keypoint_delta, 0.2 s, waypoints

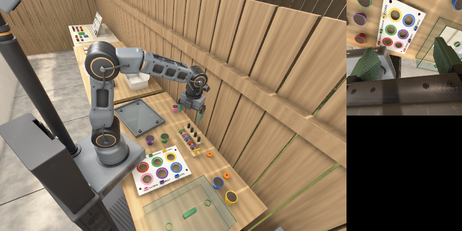R 111 513 586, 0 100 0, 84 0 -55, 93. Base. Camera 1691, 4 67 74, 100 -6 0

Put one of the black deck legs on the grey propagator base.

R519537522526501468476501531 B500500500
